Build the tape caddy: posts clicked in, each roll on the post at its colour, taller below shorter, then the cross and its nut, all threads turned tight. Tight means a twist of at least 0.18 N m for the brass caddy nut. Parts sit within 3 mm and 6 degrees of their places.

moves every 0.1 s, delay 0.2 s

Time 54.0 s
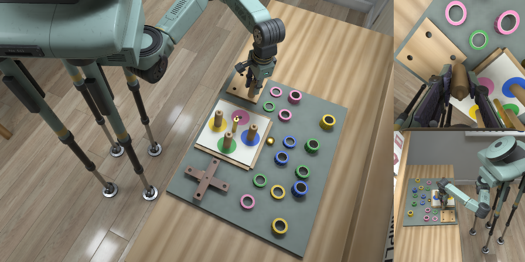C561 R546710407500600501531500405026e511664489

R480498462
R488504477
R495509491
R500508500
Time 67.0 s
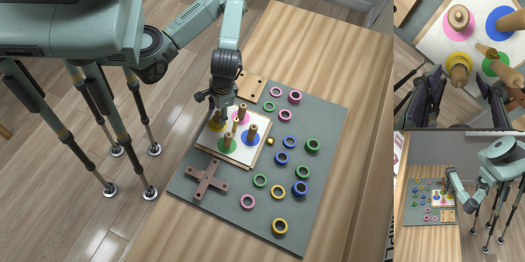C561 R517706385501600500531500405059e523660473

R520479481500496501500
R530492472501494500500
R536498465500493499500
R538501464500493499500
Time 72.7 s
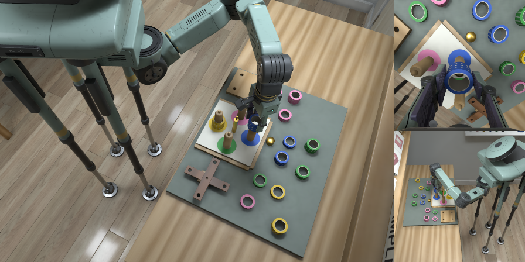C561 R545701371500600500531500405043e531659459

R500505499
R500511499
R500520499
R500527500
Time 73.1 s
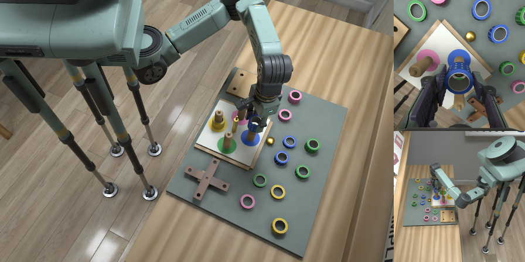C561 R545704371500600500531500405043e532660459

R500532500
R500534500
R500529500
R500523501e501506503
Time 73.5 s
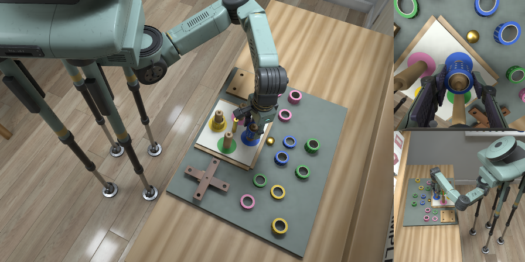C561 R545717371500600500531500405043e534666460

R500512500e500501501
hold
hold
R500500500
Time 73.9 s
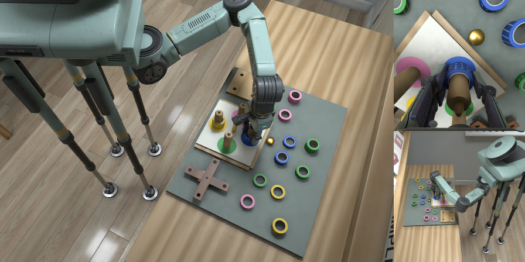C561 R545722371500600500531500405043e534667460

R500500500500500500515
hold
hold
hold
R500498500
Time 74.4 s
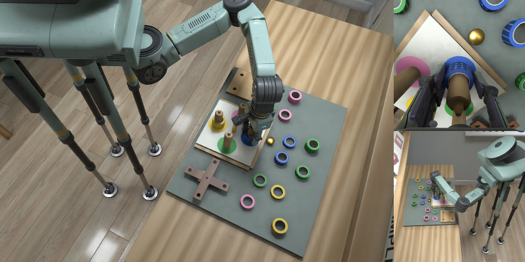C561 R545722371500600500531500405055e534667460

R500487500
R500473500
R500458500
R500450500
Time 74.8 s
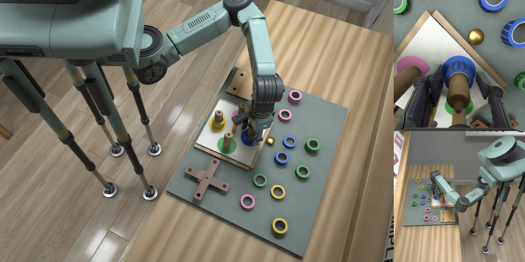C561 R545716371500600500531500405059e533665460

R503452500
R508460499
R521476497
R534493495
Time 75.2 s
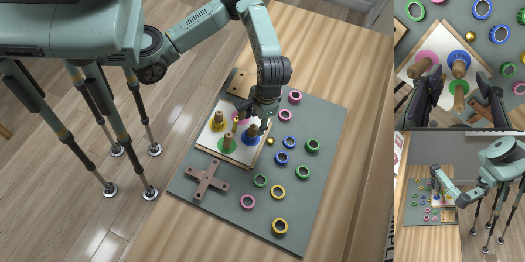C561 R546697371500600500531500405059e531657458

R545509494
R549518493
R550523493
R550525493
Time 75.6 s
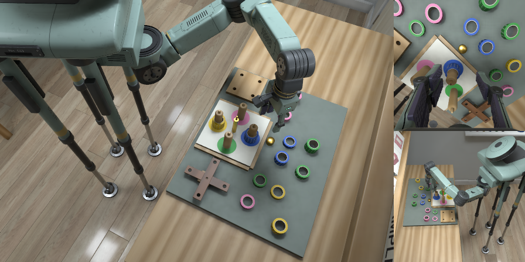C561 R561697369499600500531500405059e535659451

R550526493
R550527493
R548527494
R544527494
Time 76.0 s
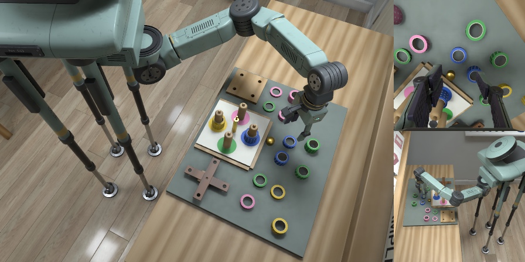C561 R584708365499600500531500405059e540666441

R531527496
R516525498
R506515499
R501505499
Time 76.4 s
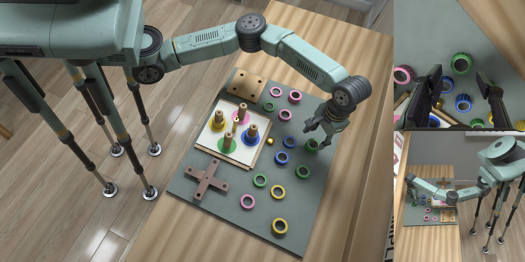C561 R597717364499600500531500405059e543673434

hold
hold
R500510500
R500519500
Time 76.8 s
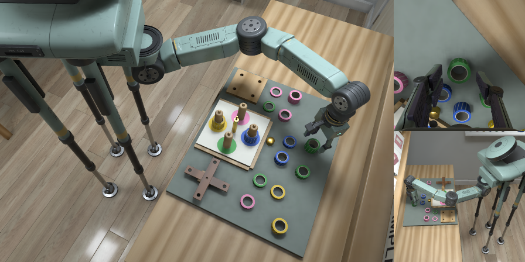C561 R598720364500600500531500405059e543673434

R500521500
R500515501
R500507500
R500502500
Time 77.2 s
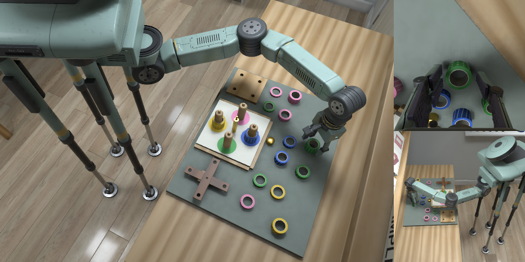C561 R598727364500600500531500405059e544677435

hold
hold
R500500500500500500481
hold
hold
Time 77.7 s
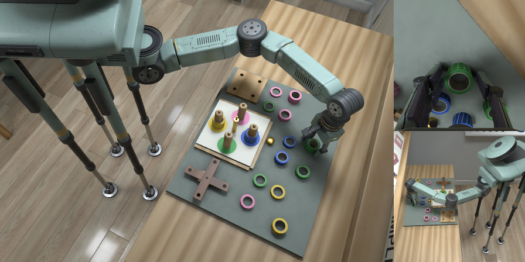C561 R598728364500600500531500405058e544677435

hold
hold
hold
R499493500
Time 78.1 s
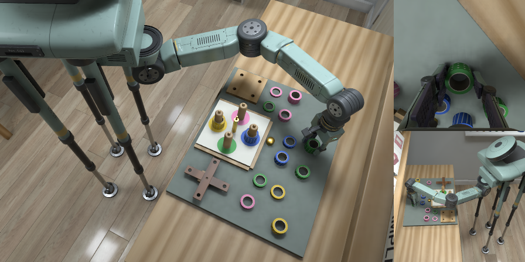C561 R598728364500600500531500405043e544677435

R498481500
R489471500
R474467500
R461469501
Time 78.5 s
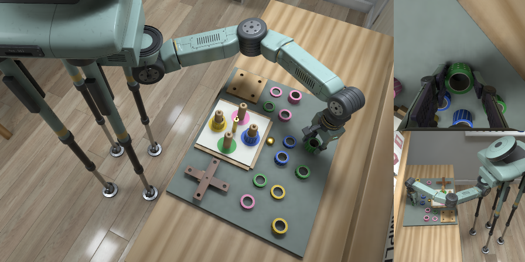C561 R596721364500600500531500405043e543673436

R454470501
R452471500
R451471500
R450471500
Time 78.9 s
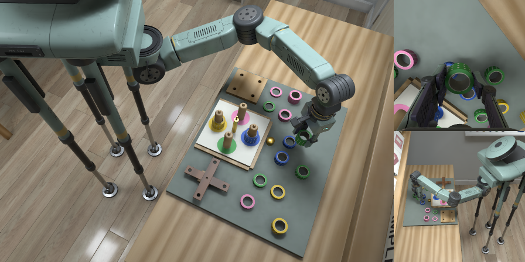C561 R578708364501600500531500405043e539666444

R449471501
R449476500
R447483500
R445490500e490486509
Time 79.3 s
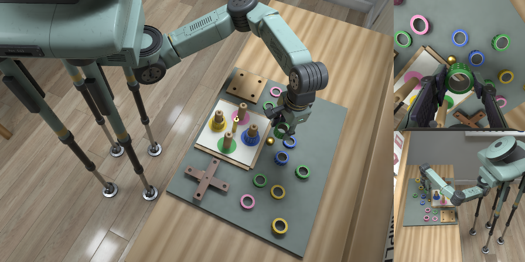C561 R559698364501600500531500405043e535658449

R442495500
R445501500
R453507500
R466514500e507512500
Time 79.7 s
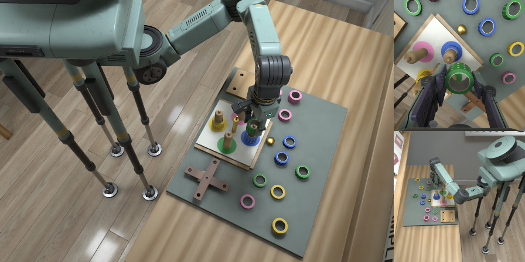C561 R533694364501600500531500405043e531653452

R482521500e512522499
R495520499e510519499
R499511500e504508500
hold
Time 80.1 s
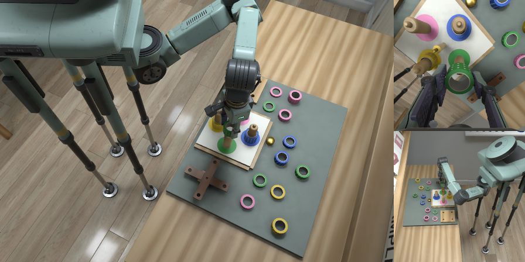C561 R524701364500600500531500405043e534659452

hold
hold
R501505499
R500511499
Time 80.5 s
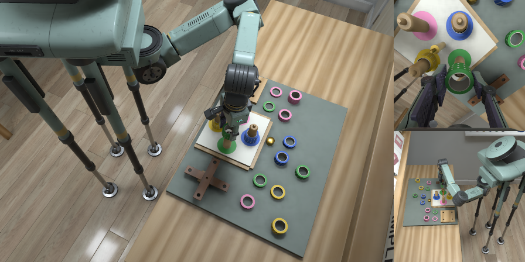C561 R524702364500600500531500405043e534659452

R500519499
R500526500
R500531500
R500534500
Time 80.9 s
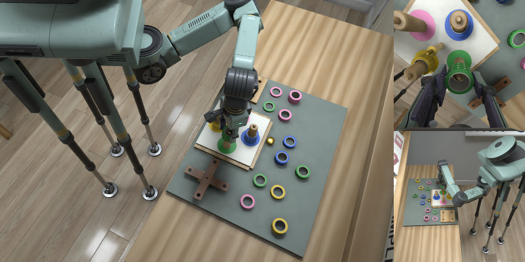C561 R524708364500600500531500405043e535662452

R500529500
R500521500
R500511500
hold
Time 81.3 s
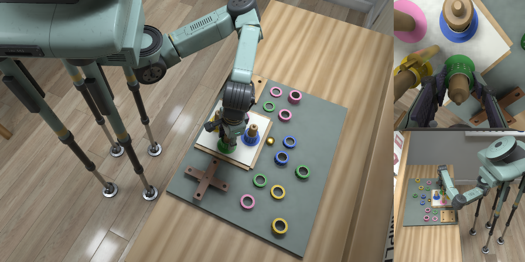C561 R524722364500600500531500405043e537667453

hold
hold
R500500500500500500515
hold
hold
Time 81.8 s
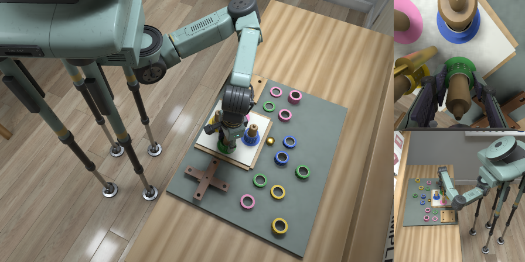C561 R524723364500600500531500405043e537668453

hold
hold
hold
R500492500
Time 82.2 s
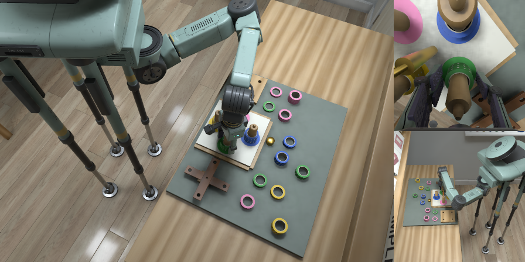C561 R524723364500600500531500405058e537668453

R500479500
R500465500
R500453501
R501451502
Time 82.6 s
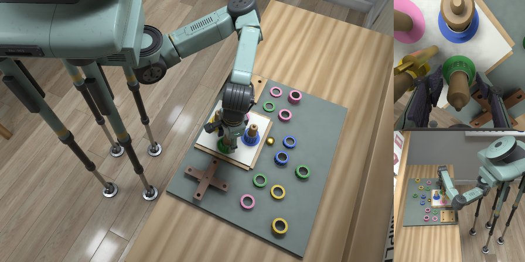C561 R524715364500600500531500405059e536664453

R504458503
R513472510500501500500
R526486519500502500500
R536497527500503500500
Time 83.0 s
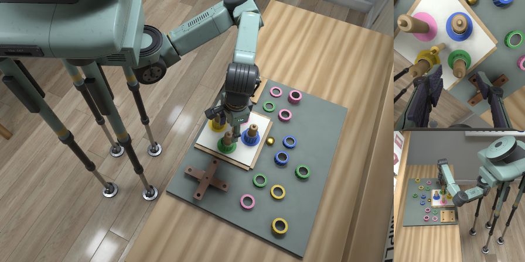C561 R525698365500600500531500405058e533658454

R542502531500503500500
R544506533500503500500e493513525
R544510534501503500500e487502526
R543514533501504499500e488502523
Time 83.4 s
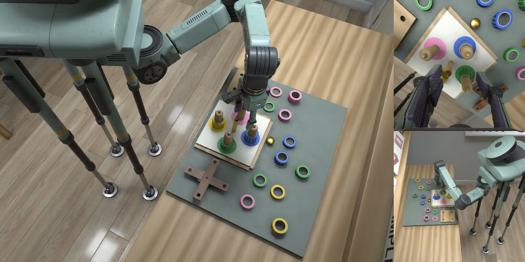C561 R541697376500600499527499404058e531664464

R542517532500503499500e493511519
R542520531500503500500e492508517
R542521532500503499500e491501514
R542519532500503499500e494504511
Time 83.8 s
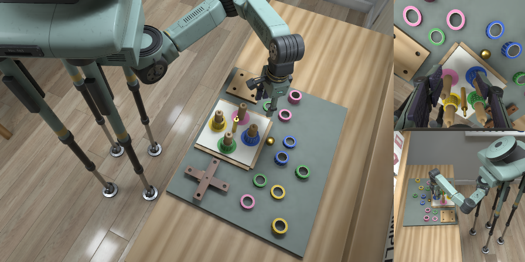C561 R559703390499600499522499403058e527667472

R541519531500503499500
R543521531500503499500
R542521530501503499500
R535519527501503499500
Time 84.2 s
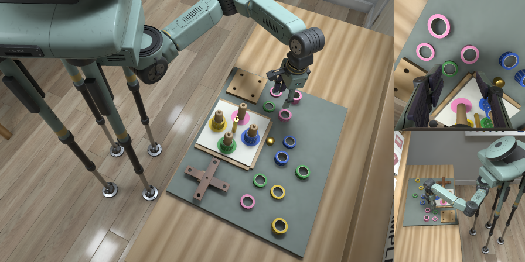C561 R579712405499600499517499402058e526671476

R526518519
R515513511500501499500
R506506504
hold
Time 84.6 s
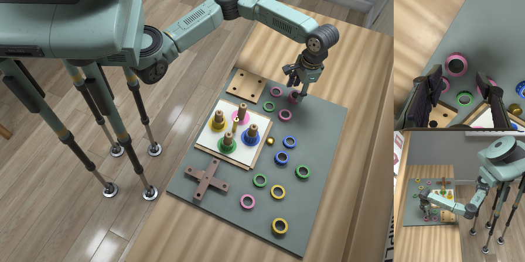C561 R590719414499600500514500401058e527676477

R500500499
hold
hold
R500509500
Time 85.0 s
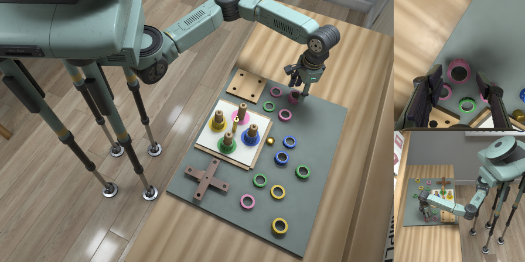C561 R591720414500600500514500401058e527676477

R499518500
R499519500
R500514499
R500507499
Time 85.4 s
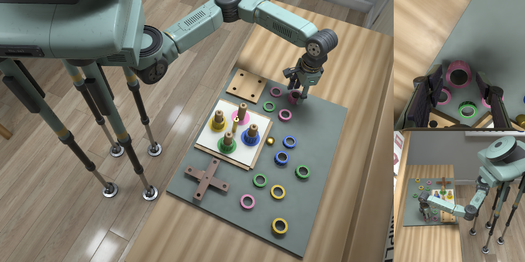C561 R591726414500600500514500401059e527679478

hold
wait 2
R500500500500500500481
hold
hold
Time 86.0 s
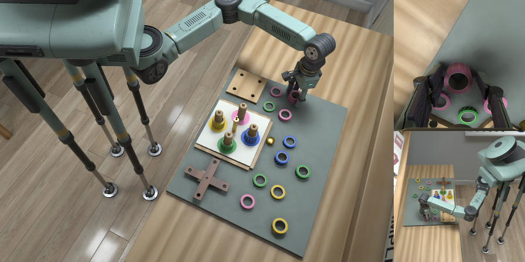C561 R590728414500600500514500401059e527679478

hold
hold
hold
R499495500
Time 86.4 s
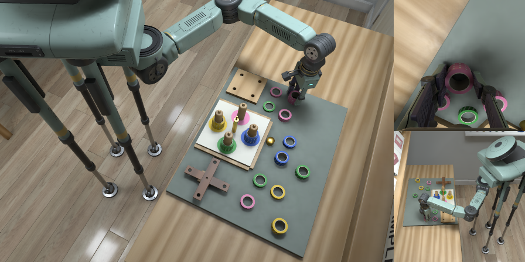C561 R591728414500600500514500401043e527679478

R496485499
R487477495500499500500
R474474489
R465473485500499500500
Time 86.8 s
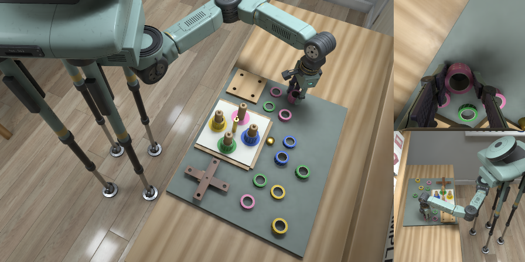C561 R589724414500600500514500401043e526677478

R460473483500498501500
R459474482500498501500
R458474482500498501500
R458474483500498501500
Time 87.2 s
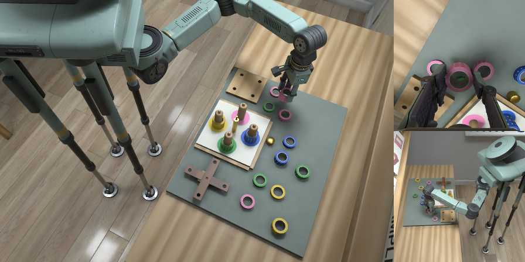C561 R574712407501600500517500401044e523670480

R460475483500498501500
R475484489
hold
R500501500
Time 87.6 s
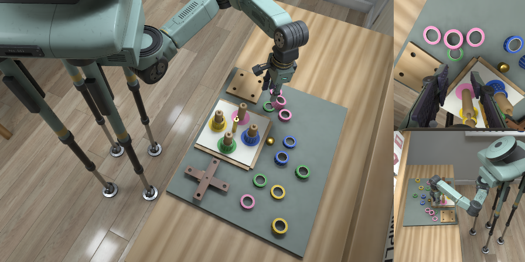C561 R557702400501600500519500402039e520663480

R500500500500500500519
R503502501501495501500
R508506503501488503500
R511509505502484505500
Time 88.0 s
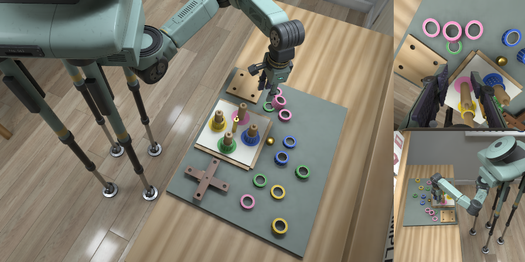C561 R557701400501600500520500402041e520663479

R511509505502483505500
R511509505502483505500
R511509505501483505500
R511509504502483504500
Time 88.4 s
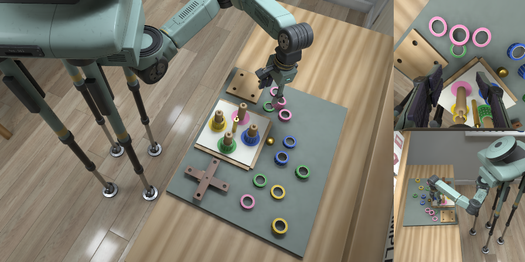C561 R561705402493600502542505409058e522663477

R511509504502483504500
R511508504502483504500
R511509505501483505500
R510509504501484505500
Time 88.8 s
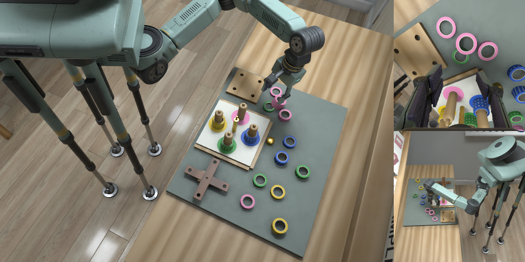C561 R566709404486599502563511423058e524664475

R511509504502483505500
R511509504502483504500
R511509505502483504500
R511509505502483504500
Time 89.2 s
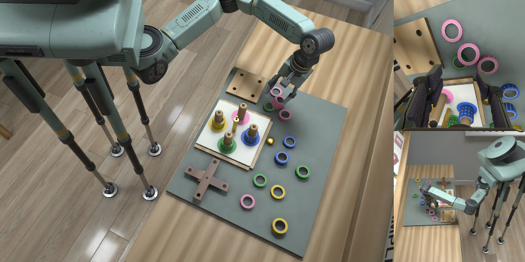C561 R571713406478597500580518443058e526665473

R511509504502483505500
R511509504502483505500
R510508504501484504500
R507506503501490503500
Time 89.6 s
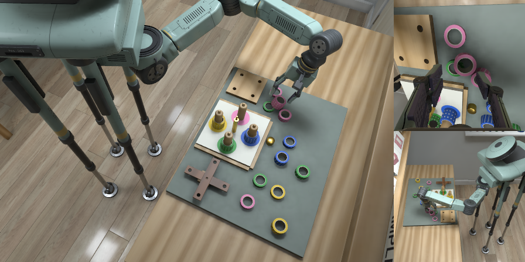C561 R575716407472596497589525463058e528667472

R503502501501496501500
hold
hold
R497509500498500499500
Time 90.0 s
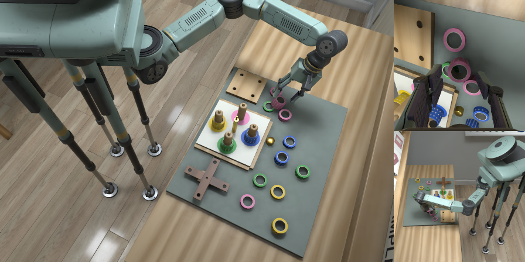C561 R578718408469595494592529475058e529668471

R494518500496499498500
R494519500
R496514500e497503506
R498508499
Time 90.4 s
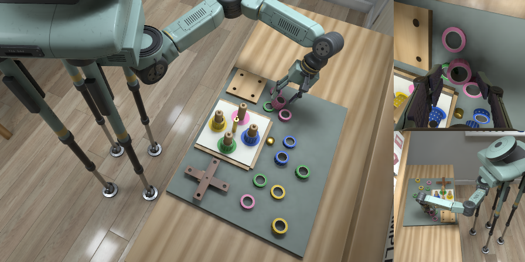C561 R576724408471595491593526475058e527671475

hold
hold
hold
R500499500499500500481
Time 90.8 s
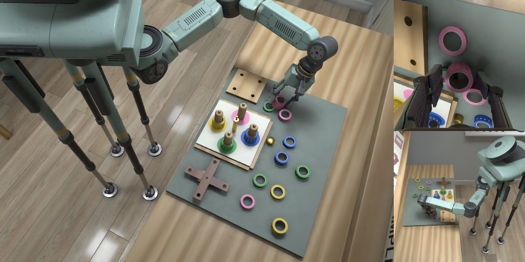C561 R575726408471595491593526475059e527671475

hold
hold
hold
hold
hold
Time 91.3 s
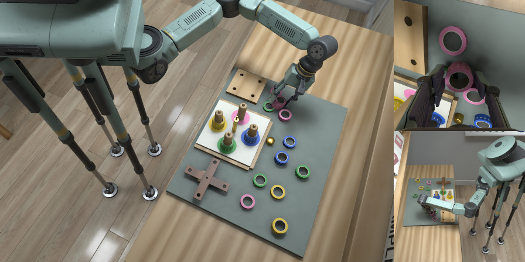C561 R575726408471595490593526474044e527671476

R500493500501500498500
R500480500502500495500
R495468498503500493500
R486461494503501492500
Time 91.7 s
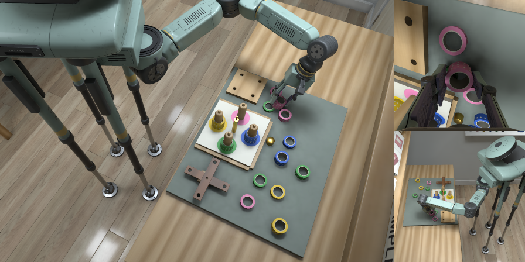C561 R575724408473596491594524474044e526668476

R475461489502501492500
R466464486502501493500e484480506
R461466484502502493500e488487505
R460466482503502493500e489487503
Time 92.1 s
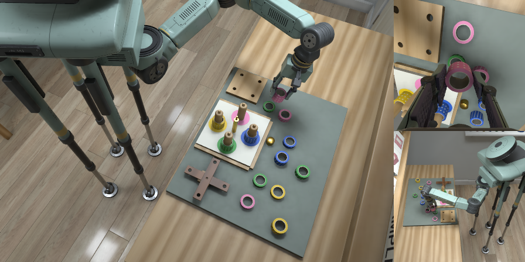C561 R566706404486599495596512474044e519658478

R459469482503501493500e495492500
R456476481502501493500e495491499
R458488482501502495500e496491498
R464503485e505505498
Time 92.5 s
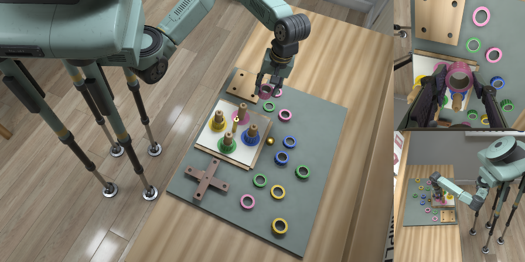C561 R551694398497600499596503473044e515653478

R476517489e512518499
R489526494500500501500e511519501
R498522498
R499512500
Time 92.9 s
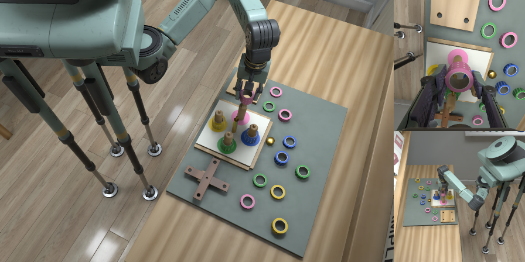C561 R538697392500600500596500471044e518657478

hold
hold
hold
R501505499
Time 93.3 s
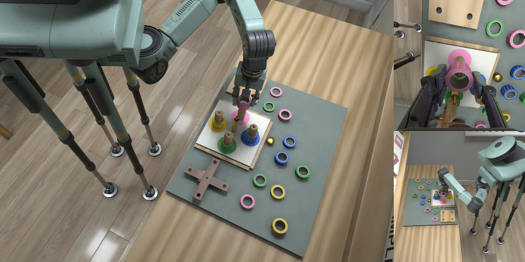C561 R537702392500600500596500471044e518658479

R501511499
R501519499
R500525500
R500531500
R500532500
